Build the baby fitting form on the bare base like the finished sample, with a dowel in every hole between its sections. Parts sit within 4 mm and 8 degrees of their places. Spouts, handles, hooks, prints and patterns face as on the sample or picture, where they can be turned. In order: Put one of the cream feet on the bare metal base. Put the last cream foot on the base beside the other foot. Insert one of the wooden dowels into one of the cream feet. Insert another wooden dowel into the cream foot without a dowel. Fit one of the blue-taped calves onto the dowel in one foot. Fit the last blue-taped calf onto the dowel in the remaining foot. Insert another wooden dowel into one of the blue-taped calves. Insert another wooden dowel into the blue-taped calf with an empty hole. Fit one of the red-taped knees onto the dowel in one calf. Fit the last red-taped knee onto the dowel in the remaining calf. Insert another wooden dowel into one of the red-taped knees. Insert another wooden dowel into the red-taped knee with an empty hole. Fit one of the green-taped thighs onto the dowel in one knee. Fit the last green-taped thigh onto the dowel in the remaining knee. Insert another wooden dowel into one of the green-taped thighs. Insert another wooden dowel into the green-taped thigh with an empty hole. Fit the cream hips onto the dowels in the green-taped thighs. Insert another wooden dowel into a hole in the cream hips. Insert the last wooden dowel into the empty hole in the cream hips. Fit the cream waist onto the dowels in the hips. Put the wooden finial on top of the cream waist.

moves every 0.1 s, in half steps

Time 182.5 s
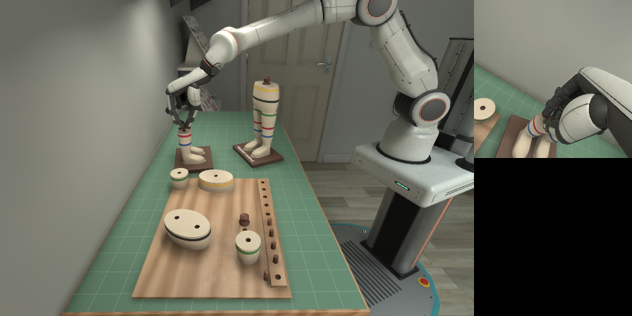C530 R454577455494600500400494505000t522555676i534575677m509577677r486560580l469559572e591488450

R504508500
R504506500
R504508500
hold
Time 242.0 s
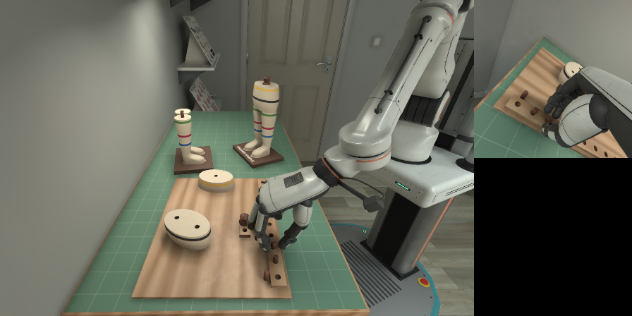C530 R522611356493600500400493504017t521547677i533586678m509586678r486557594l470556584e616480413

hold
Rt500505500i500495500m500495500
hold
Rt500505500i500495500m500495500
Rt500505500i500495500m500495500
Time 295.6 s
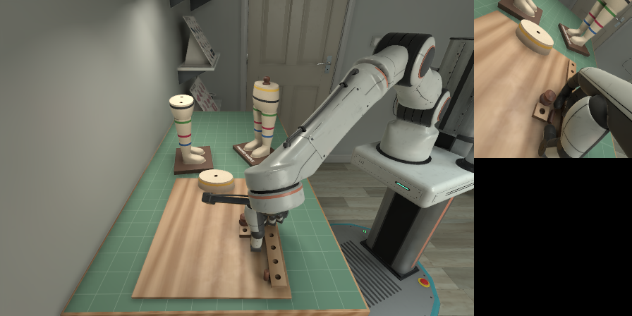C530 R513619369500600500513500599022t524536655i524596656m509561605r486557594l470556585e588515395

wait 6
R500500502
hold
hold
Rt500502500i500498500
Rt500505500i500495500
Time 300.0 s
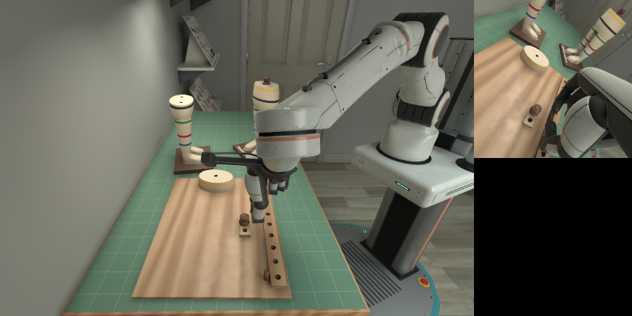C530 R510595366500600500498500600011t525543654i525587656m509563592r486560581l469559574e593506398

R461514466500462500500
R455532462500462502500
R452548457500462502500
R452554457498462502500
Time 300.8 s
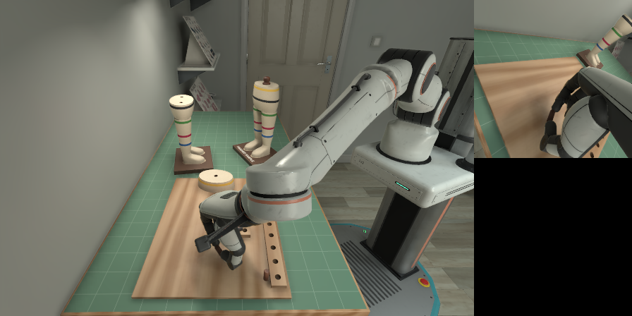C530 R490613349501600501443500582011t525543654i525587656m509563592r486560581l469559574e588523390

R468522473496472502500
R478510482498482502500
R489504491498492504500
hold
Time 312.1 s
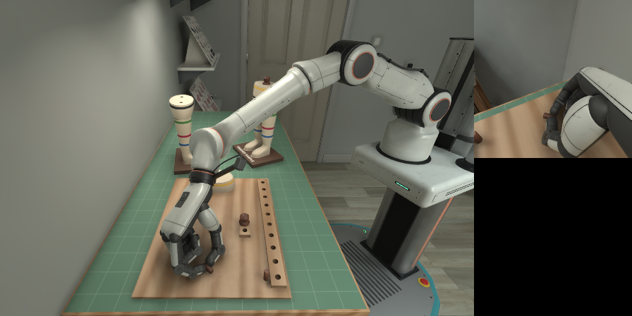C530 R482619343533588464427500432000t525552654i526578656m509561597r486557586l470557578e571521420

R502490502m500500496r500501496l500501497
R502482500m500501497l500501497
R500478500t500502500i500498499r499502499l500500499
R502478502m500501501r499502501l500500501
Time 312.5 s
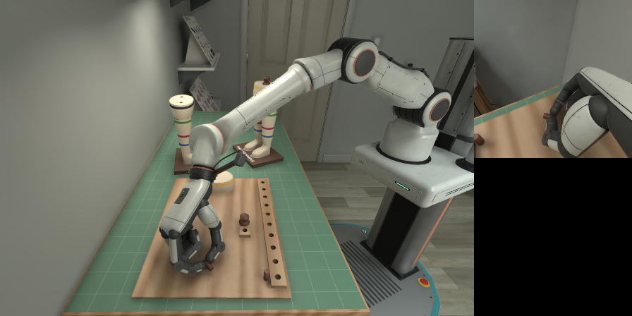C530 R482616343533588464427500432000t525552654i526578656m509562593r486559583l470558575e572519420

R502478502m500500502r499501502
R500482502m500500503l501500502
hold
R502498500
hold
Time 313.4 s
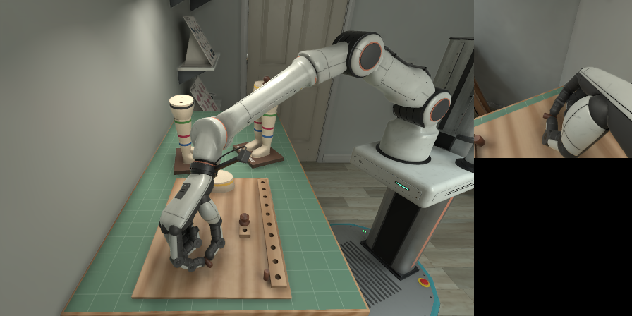C530 R482613343528591469427500432000t525552654i526578656m509562596r486559585l470558577e574515420

R506492497522500522500
R506492497526500522500
R506490497526500524500
R506492497526500524500t501503499
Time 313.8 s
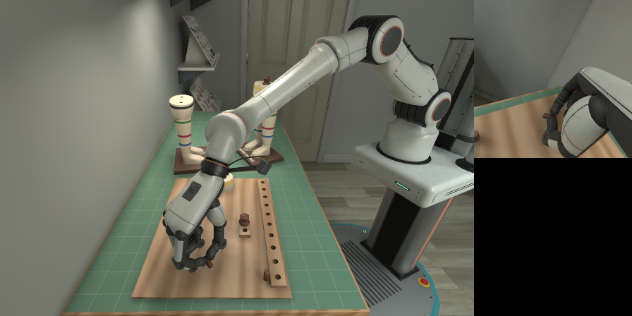C530 R482613343512598487426500432000t525552654i526578656m509562596r486559585l470558577e581507416

R506492497526500524500i501497499m500500499r500500499l500500499
R506492497526500524500m500501498r500500498
R506490497526500524500t501504499i501496499m500501497r500501497l500500498
R506490497524498522500t500504498m500501497l501501498
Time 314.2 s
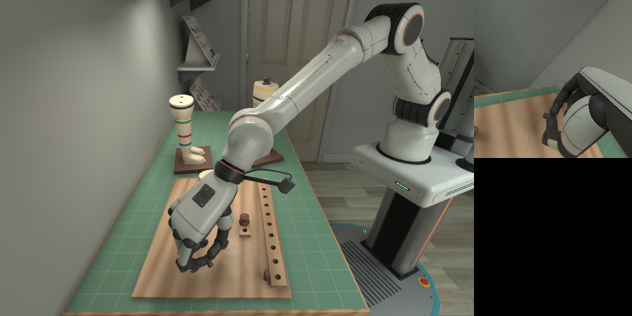C530 R482611343494600506426500432000t525552655i527577657m509563594r486559583l469558576e587502412

R504492496522498522500r500501498
R506494499522500520500i500496498
R506494499520500520500
R504494498520500520500
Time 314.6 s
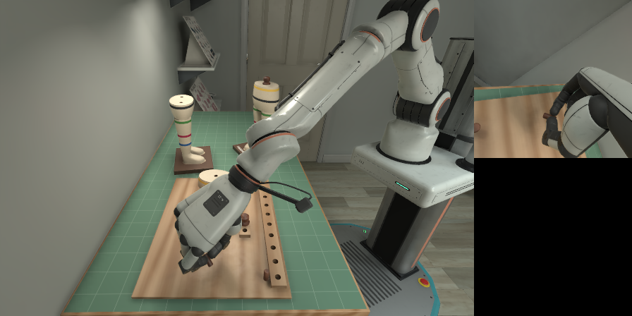C530 R482610344480596521427499432000t525552655i526577657m509563592r486560582l470559575e592499408

R504496498522500518500
R504498500522500520500
R504500500522500522500
R504504502524500522500
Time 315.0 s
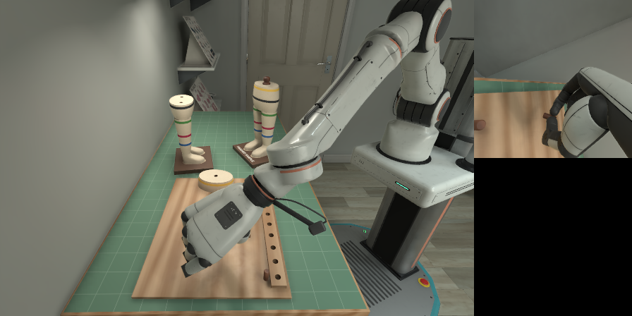C530 R482610344466587536427500432000t525552655i526577657m509563592r486560582l470559575e595499403

R502506500526502524500
R504508500526502526500
R504506500526500526500
R504508500528500525500
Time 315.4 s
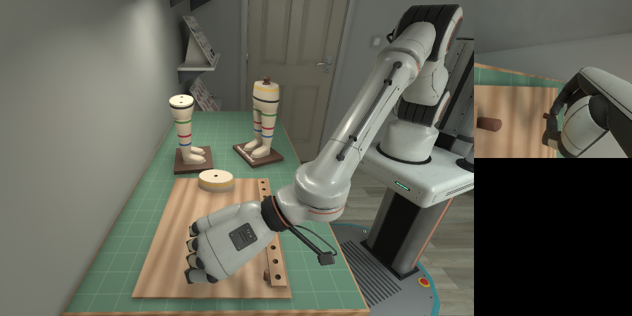C530 R482610344452571551427500432000t525552655i526577657m509563592r486560582l470559575e597503397

R504508500526500524500
R504510500526500524500
R502506502520502520500
R502504500515500515500
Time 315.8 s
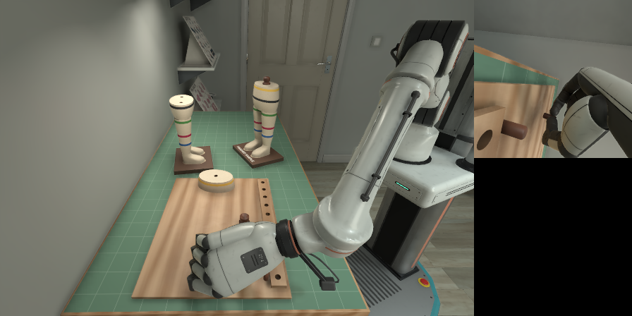C530 R482611344442553562427500432000t525552655i526577657m509563592r486560582l470559575e598509390

R502500502509500509500
Rt501503499i501497499
Rm500499502r500499502l500499501
Rm500499503l500499502
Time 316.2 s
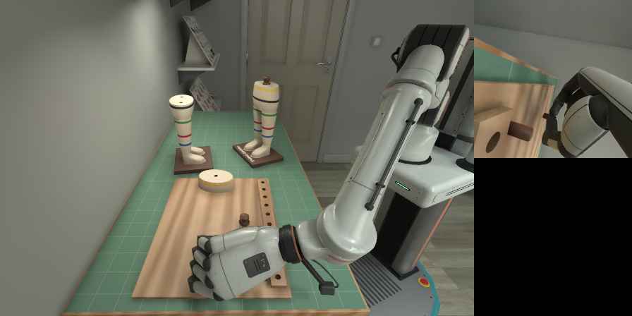C530 R482611344441550563427500432000t525552655i527577657m509563593r486559583l469558575e598511389

Ri500498499m500499503r500499503
Rm500500502l501499502
hold
R500500504
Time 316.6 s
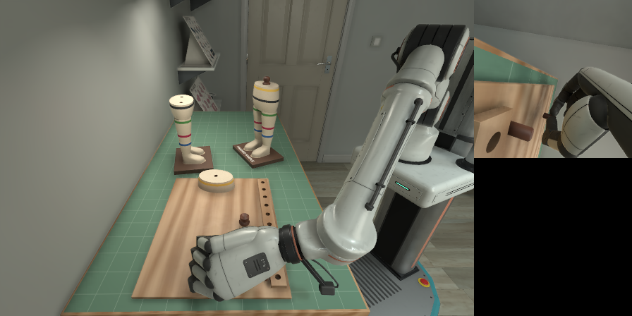C530 R482611345441550563427500432000t525552655i526577657m509562595r486559585l470557577e598511389

hold
R502498504
hold
hold
hold
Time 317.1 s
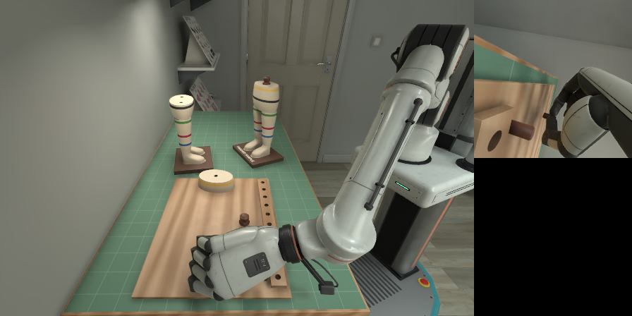C530 R482612345441550563427500432000t525552655i526577657m510562596r486559585l470557577e598511389

R500502502
R500508502
R502510504
R502508504
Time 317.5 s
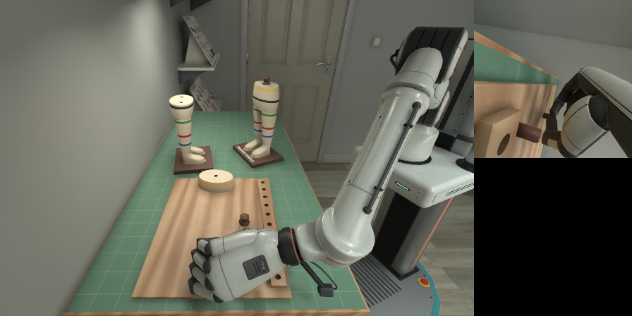C530 R482614345441550564427500432000t525552655i526577657m509562596r486559585l470557577e597512388

R502508502
R500510502
R500512502
R500510502
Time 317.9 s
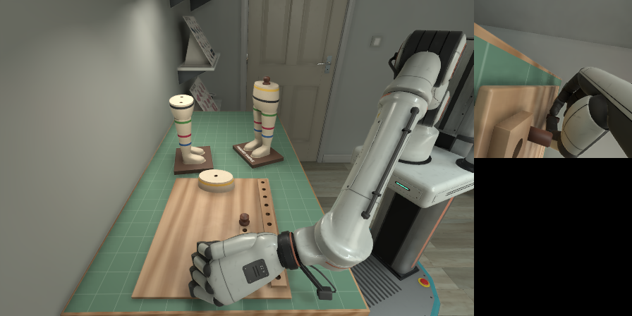C530 R482616345441550564427500432000t525552655i526578657m510562596r486559585l470557577e597514388

R502508502
R502506502
R500496502
hold
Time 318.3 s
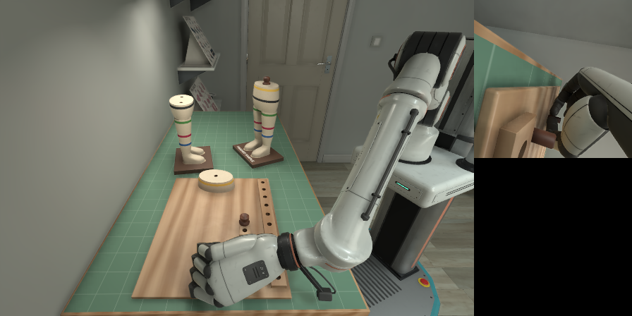C530 R481617345441550563427500432000t525552655i526578657m510562596r486559585l470557577e597514387

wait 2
R502498502
hold
Rt500502499i500498499m500500501
Rt500501500i500499500m500500501
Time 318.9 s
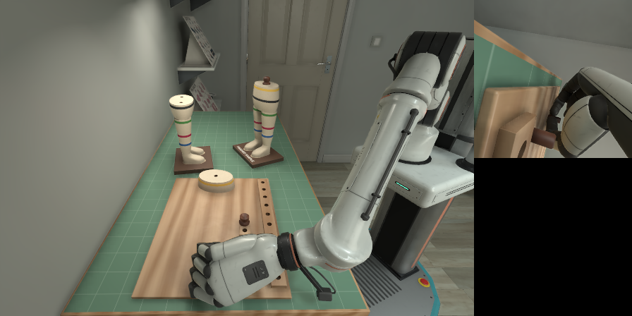C530 R482617345441550563427500432000t525552655i526578657m510562596r486559585l470557577e597514388

Rt500499500i500501500m500500499
Rt500498500i500502500m500500499
Rt500497500i500503500
Rt500497500
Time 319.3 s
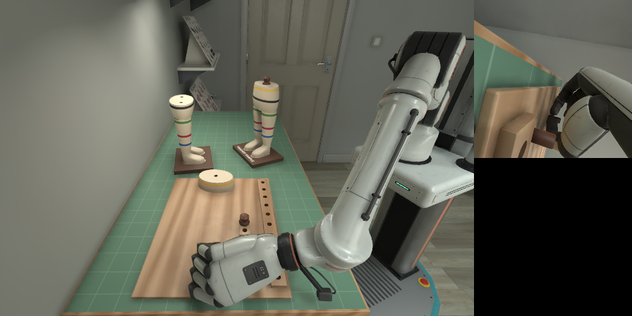C530 R482617345441550563427500432000t524550655i526580658m510562595r486559585l470557577e597514387

Rt500494500i499508500m500500502r500500502l500500502
Rt500490501i498511499m500498505r500498504l500499503
R502494504t500491500m499500508r500499506l501498504
R502486504t500494501m499500507r500498504l501499504
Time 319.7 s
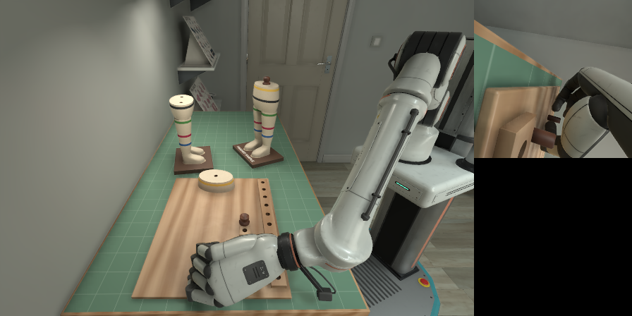C530 R482616345441550563427500432013t524541655i524590657m509561600r486557589l469556581e597514388

R500474502t500499500r500500503
R500460502t500502500m500500502r500500503l500500502
R502454504m500501502l500500502
R502458504
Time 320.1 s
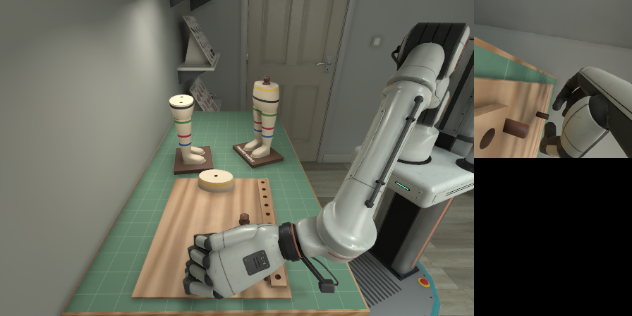C530 R482609345441550563427500432014t524541655i524592657m509561604r486557593l470555584e598510390

R502472502
R500484502
hold
hold
hold
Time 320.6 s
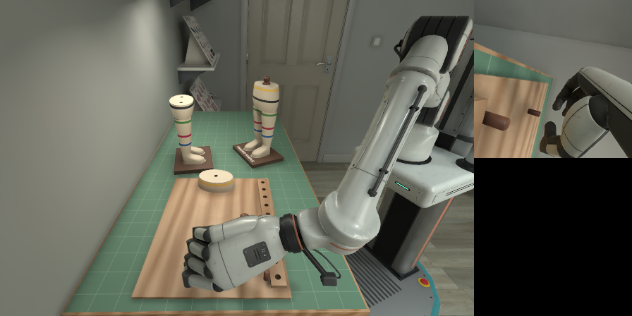C530 R482605345441550563427500432014t524542655i524592657m509562605r486557594l469555585e599508390

Rt500499502i500502504m500500502
Rt500489512i500515515m499499517
Rt500472521i502534521m498519549
Rt500454518i506547515m497562566
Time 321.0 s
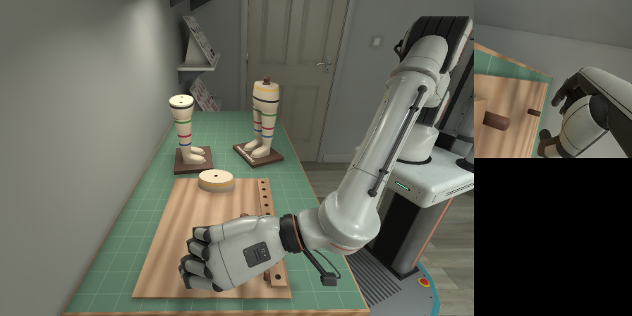C530 R482605345441550563427500432050t524522673i525619677m507569642r486557594l469555585e599508390

Rt500460508i509538504m501575550
Rt497473500i507516499m502563522
Ri504506498m503533503
Rt498494499m501515500
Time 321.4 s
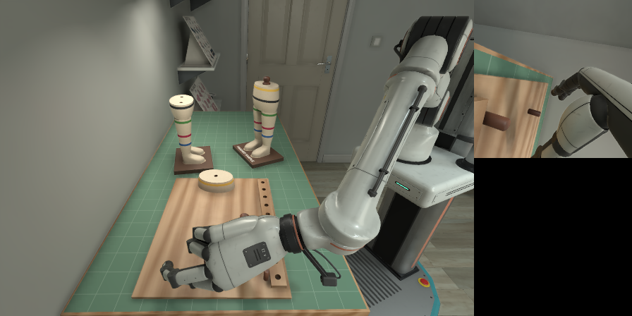C530 R482605345441550563427500432136t522487676i533643679m509645678r486557594l469555585e599508390

hold
Rt500498499
Rt500504501i501499500m500496500
R502496502t500510501i501494500m500490500
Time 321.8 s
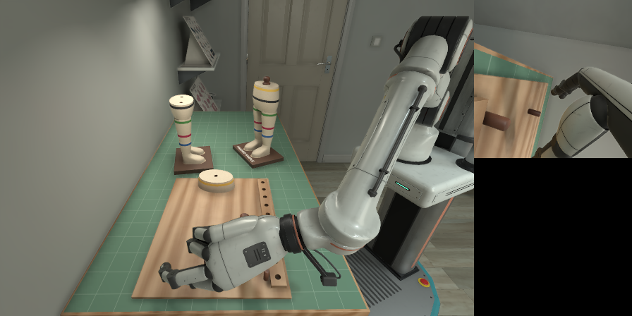C530 R482605345441550563427500432135t522487676i533641679m509646678r486557594l469555585e599508390

R502496502498500498500t500515501i500492499m500488500
R502494502496500498500t499513500m500488500
R500494504496500498500t499511500i500493499m500488500
R500494502494498495500t500512500i500490500m500488500
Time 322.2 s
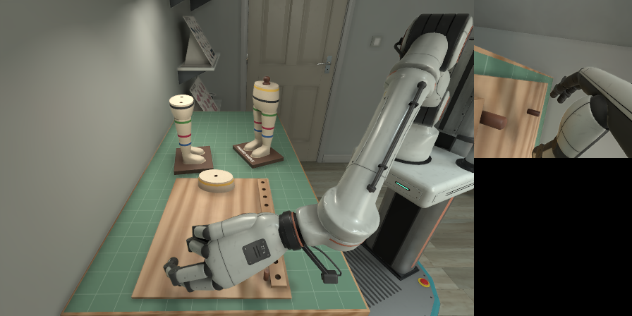C530 R482605345442552562427500432106t521504677i533632678m509630678r486557594l469555585e599507391

R502494502492498495500t500514500i500488500m500488500
R502492504493500493500t500511500i500489500m500488500
R502492504493498491500t500510500i500489500m500488500
R500490504491498491500t500509500i500488500m500488500
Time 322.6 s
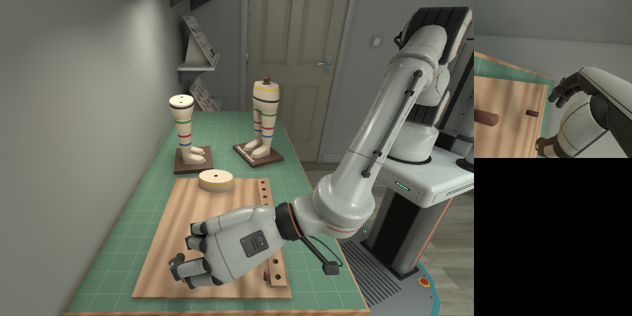C530 R482604345444559558428500431076t521519677i533617678m509615678r486557594l469555585e600504394

R499492506489498491500t500509500i500488500m500488500
R500492504489498491500t500509500i500488500m500488500
R502488504487498489500t500509500i500488500m500488500
R502488504485498487500t500509500i500487500m500488500
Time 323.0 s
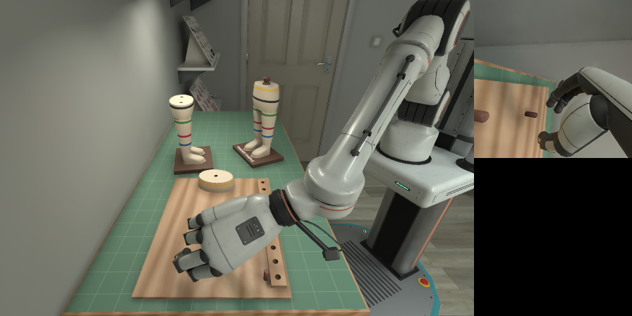C530 R482603345448568552429499430049t521530677i533601678m509599678r486557594l469555585e600500397

R499488506485498487500t500510500i500487500m500488500
R499488506483498484500t500510500i500493500m500495500
R499490506481498484500t500511500i500494500m500495500
R499488506482496482500t500501499i500497499m500497499r500500499l501500499
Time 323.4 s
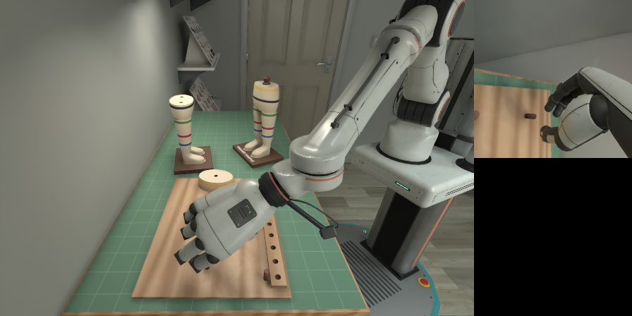C530 R482602345456579541430498429027t521542677i533590678m509590678r486557594l470555585e600496402

R499488508482496482500t500500499i500498500m500499500r499500500l501500500
R497484506478496482500t500499500m500499500
R499488506478498480500t500505500i500498500m500499500r500500499l500500499
R497488506482498482500t501507499i500497499m500497499r500500496l501500496
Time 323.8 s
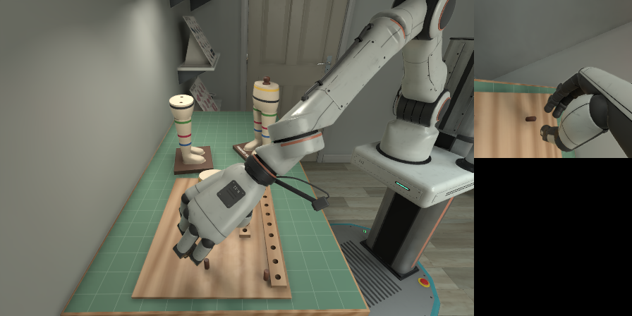C530 R482600345467590527431497427024t521543676i533588678m509588678r486557593l470555584e598494408

R497488506483498484500t500502500i500499500m500499500r501500500l500500501
R499490508483498484500i500499500r500500501l500500501
R499492506483498484500i500501501r500500503l500500502
R499492506483498484500t500501500i500499500r500500501
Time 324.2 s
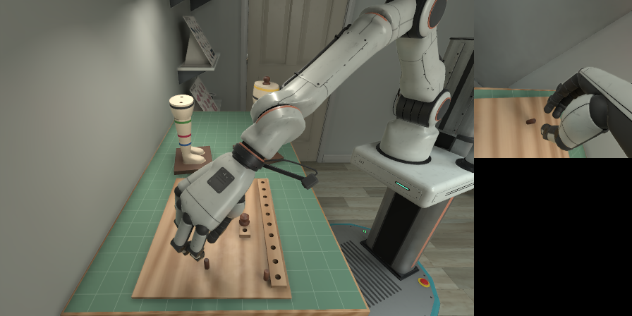C530 R482599345476596516432496426022t522544676i533587678m509588678r486557594l470555584e596493412

R500492504485498485500t500501500i500501500
R499494506485498487500
R502494504487498487500
R502494504487500489500
